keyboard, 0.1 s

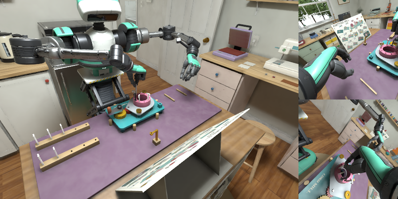R -52 386 686, 7 99 10, 61 -12 78, 0, tips 16 40 125, 17 54 126, 7 44 65, -10 43 57, -22 42 52. L 205 381 772, -37 88 -29, -21 23 95, 31, tips 15 -24 124, 23 -69 125, 6 -70 125, -10 -40 66, -22 -39 60. Base. Camera 558, 2 57 82, 100 -4 0

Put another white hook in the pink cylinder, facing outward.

R> f4
